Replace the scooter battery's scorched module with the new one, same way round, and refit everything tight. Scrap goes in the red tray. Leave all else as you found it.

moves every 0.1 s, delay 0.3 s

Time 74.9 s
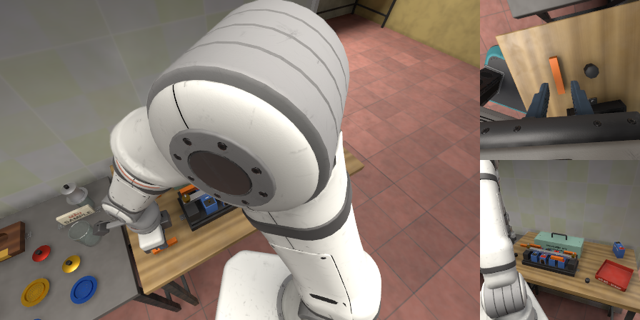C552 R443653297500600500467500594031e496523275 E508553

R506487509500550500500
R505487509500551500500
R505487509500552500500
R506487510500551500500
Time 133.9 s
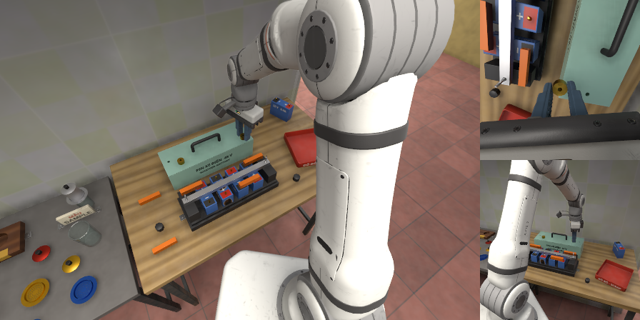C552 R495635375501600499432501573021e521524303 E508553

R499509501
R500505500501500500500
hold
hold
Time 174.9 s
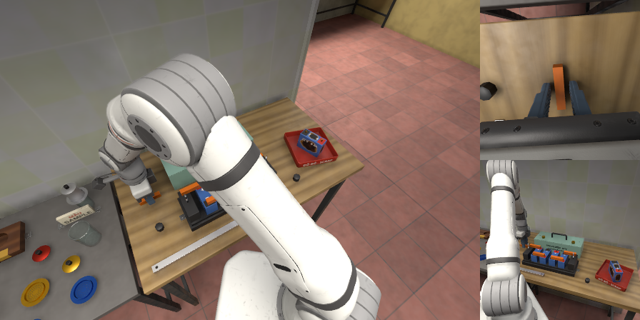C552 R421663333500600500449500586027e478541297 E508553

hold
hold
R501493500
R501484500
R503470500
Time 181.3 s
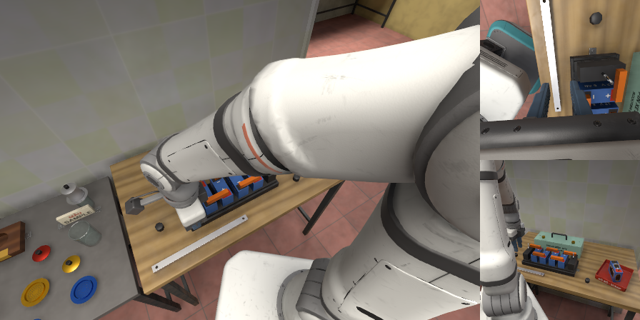C552 R466632300500600501450499587029e527514264 E508553

hold
R500500500
R500501500
R501506501
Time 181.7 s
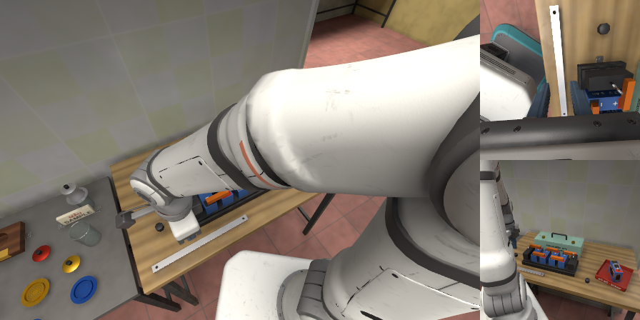C552 R464632296500600500450500587029e527514263 E508553

R503513502
R506525503
R508536505
R508544505
R507546505
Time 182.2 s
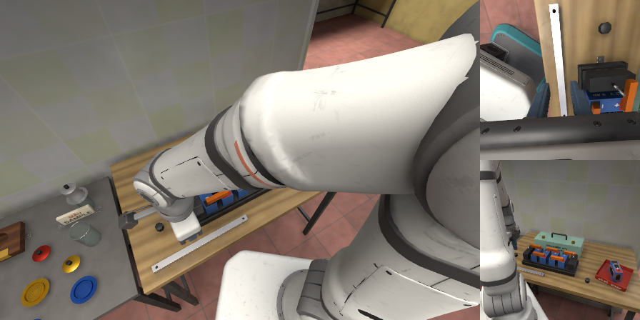C552 R465636296500600500450500587029e523514266 E508553

R505541503
R502532501
R500521500
R500513500
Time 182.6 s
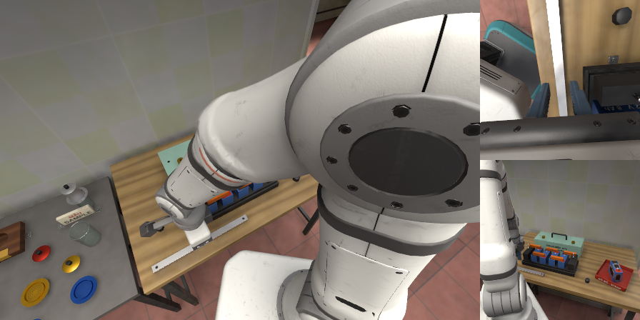C552 R468653298500600500450500587029e512517273 E508553

R501506500
hold
R500500499500499500500
R500500500500499500470
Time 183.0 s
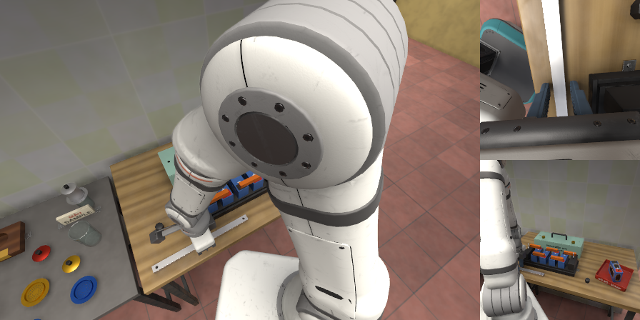C552 R468663298500600500450500587029e503521278 E508553

R500500500
hold
hold
hold
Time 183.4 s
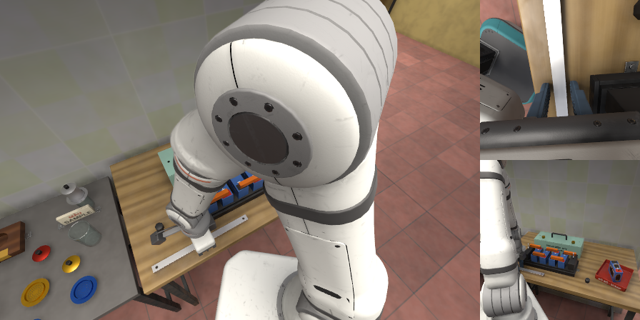C552 R469664298500600500450500586028e503521279 E508553

hold
R500494500
R500485500
R501472501
R502460504
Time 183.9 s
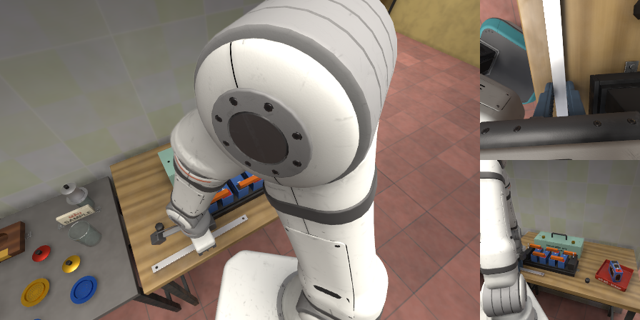C552 R468664298500600500450500586017e503521279 E508553

R504453509
R506451515
R510455524
R514461533
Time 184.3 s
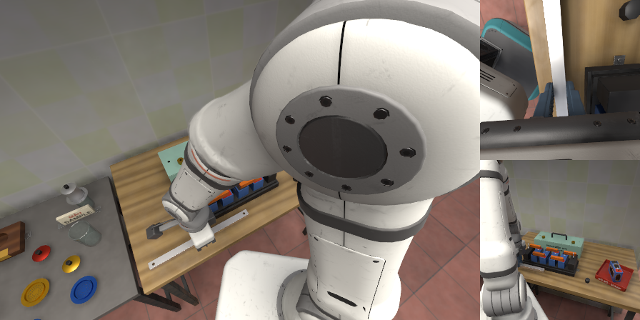C552 R469653299500600500450500586017e513517273 E508553

R518472540
R520482545
R521490548
R521494548
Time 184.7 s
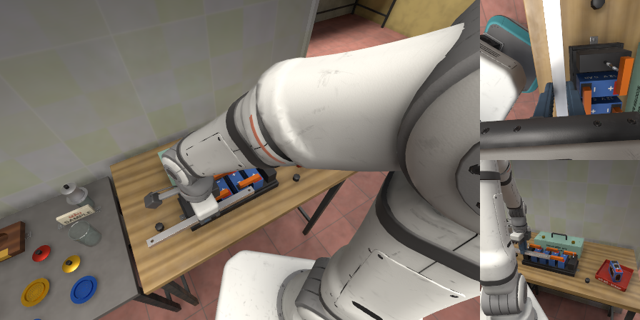C552 R473634309499600500450500586017e527514266 E508553

R519500543
R515505535501500499500
R509510522
R504511510
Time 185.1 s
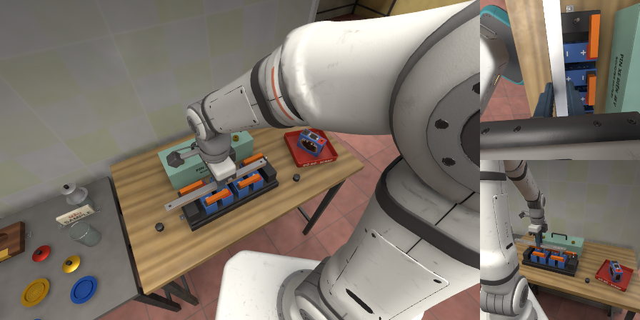C552 R481628328499600499450500586017e527514270 E508553

R501507502
R500502500
hold
hold
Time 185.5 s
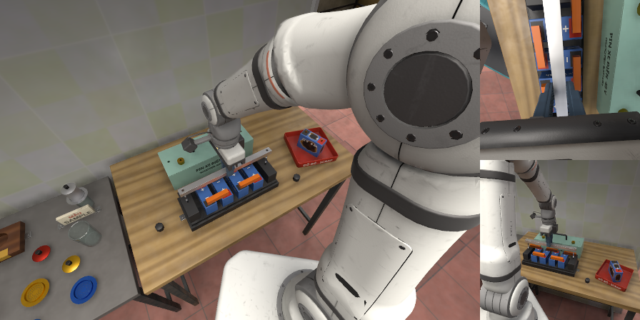C552 R486632338500600500450500586017e525515277 E508553

R500500500
R500502500
R500503500
R500504500
R500504500
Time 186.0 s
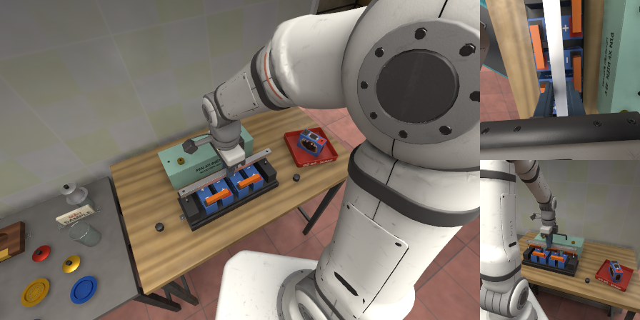C552 R486633338500600500450500586017e524516278 E508553

R500505500
R500505500
R500504500
R500504500
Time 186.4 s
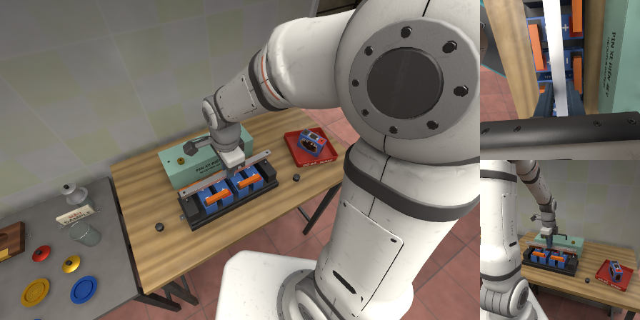C552 R486635338501600500450500587017e523516279 E508553

R500505500
R500505500
R500504500
R500504500
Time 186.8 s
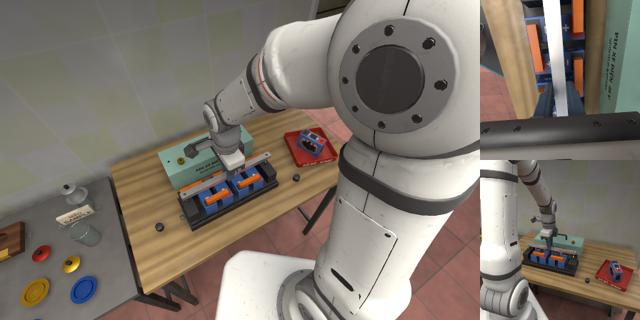C552 R486637338500600500450500587017e523516280 E508553

R500504500
R500504500
R500505500
R500506500
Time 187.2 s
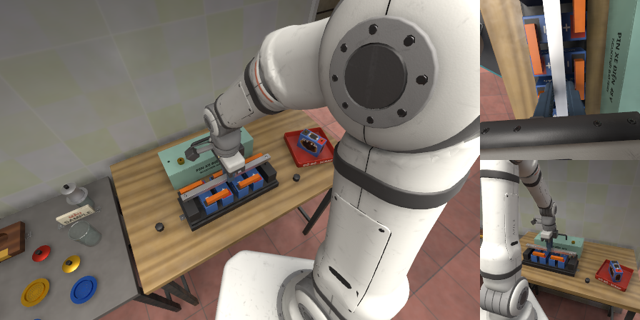C552 R486640338500600500450500587017e522517282 E508553

R500506500
R500498500500500500500
R501496501500500501500
hold
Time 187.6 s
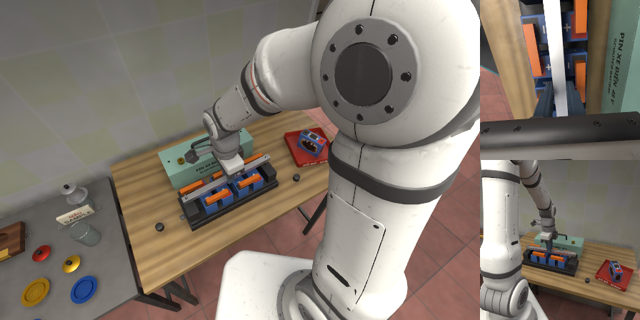C552 R486642338501600501450500586018e521517283 E508553

hold
hold
hold
hold
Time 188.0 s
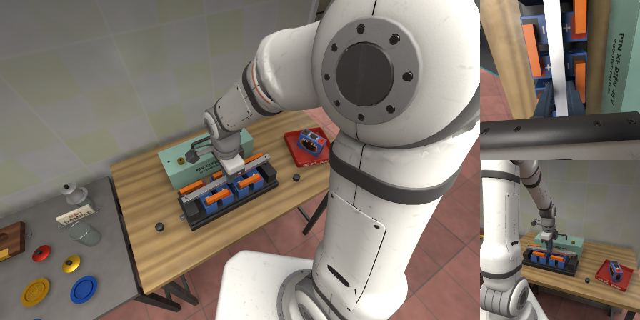C552 R486641338500600501450499587017e521517283 E508553

R501500500499500500500
R501501500
R500503500
R500504501
R500504500
R500504500
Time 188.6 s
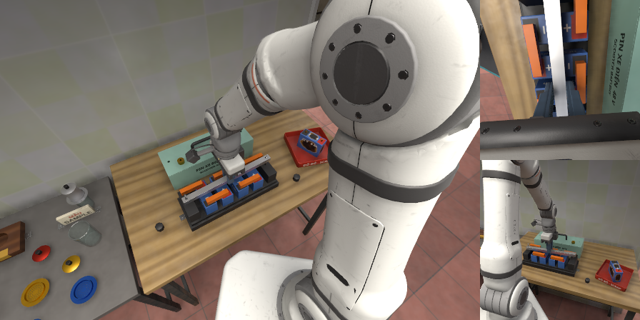C552 R486642338500600499450500587017e521517283 E508553

R501504501
R501505501
R500505500
R500505500
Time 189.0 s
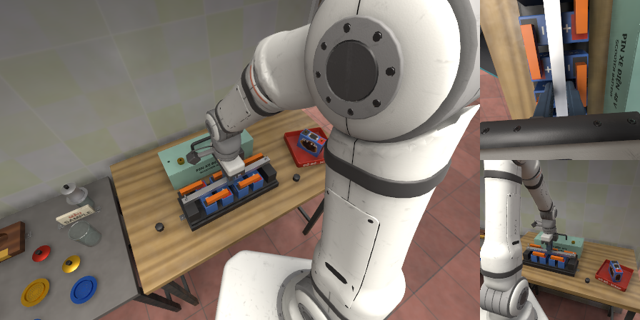C552 R485644338499600499450500587018e520518285 E508553

R500499500500500500500
R500499500500499499500
R500499500
hold
